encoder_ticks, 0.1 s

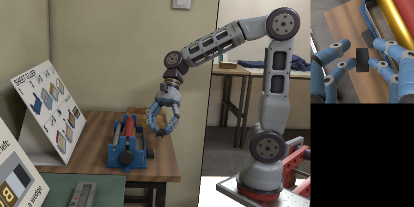R joints 52 -4 125 41 60 -12, 659 -204 88, 50 29 -82, 49 -87 -1, 35, tips 18 -26 147, 18 25 146, -18 17 147, -18 -17 147. Torso joints 150. Base. Camera 1342 547 454, -63 -73 -27, -76 64 5
2636,2005,3475,2514,2735,1907,35,18,-26,147,18,25,146,-18,17,147,-18,-17,147,150,0,0,2048

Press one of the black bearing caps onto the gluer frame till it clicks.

2651,1987,3447,2514,2709,2038,35,18,-25,147,18,26,146,-18,0,140,-18,0,140,150,0,0,2048
